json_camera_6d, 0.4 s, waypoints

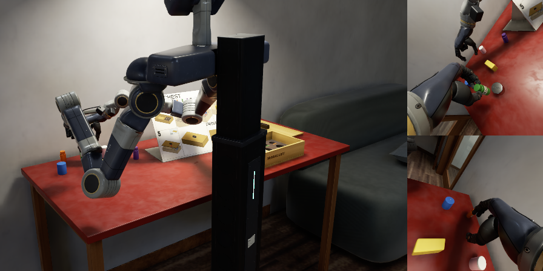R -494 21 1785, -24 93 28, -97 -21 -15, 53, tips 15 14 124, 24 81 126, 6 83 125, -10 40 66, -21 39 59. L -455 42 1578, -2 93 37, 17 37 -91, 14, tips 15 -30 124, 24 -60 125, 6 -57 125, -11 -43 56, -22 -42 51. Base. Camera 1452, 0 -95 -31
{"right": {"position": [-0.494, 0.021, 1.785], "rotation": [0.079, 0.307, -0.948, -0.967, -0.206, -0.147], "gripper": 0.053, "thumb": [0.015, 0.014, 0.124], "index": [0.024, 0.081, 0.126], "middle": [0.006, 0.083, 0.125], "ring": [-0.010, 0.040, 0.066], "little": [-0.021, 0.039, 0.059]}, "left": {"position": [-0.455, 0.042, 1.578], "rotation": [0.985, -0.046, 0.165, 0.170, 0.371, -0.913], "gripper": 0.014, "thumb": [0.015, -0.030, 0.124], "index": [0.024, -0.060, 0.125], "middle": [0.006, -0.057, 0.125], "ring": [-0.011, -0.043, 0.056], "little": [-0.022, -0.042, 0.051]}, "base": [0.000, 0.000, 0.000]}

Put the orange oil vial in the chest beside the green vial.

{"right": {"position": [-0.598, 0.026, 1.802], "rotation": [-0.096, 0.309, -0.946, -0.960, -0.279, 0.007], "gripper": 0.054, "thumb": [0.015, 0.012, 0.124], "index": [0.024, 0.082, 0.126], "middle": [0.006, 0.081, 0.125], "ring": [-0.010, 0.040, 0.067], "little": [-0.021, 0.039, 0.060]}, "left": {"position": [-0.451, 0.043, 1.575], "rotation": [0.988, -0.046, 0.151, 0.157, 0.366, -0.917], "gripper": 0.000, "thumb": [0.016, -0.041, 0.121], "index": [0.022, -0.053, 0.123], "middle": [0.006, -0.052, 0.123], "ring": [-0.011, -0.043, 0.055], "little": [-0.022, -0.042, 0.051]}, "base": [0.000, 0.000, 0.000]}
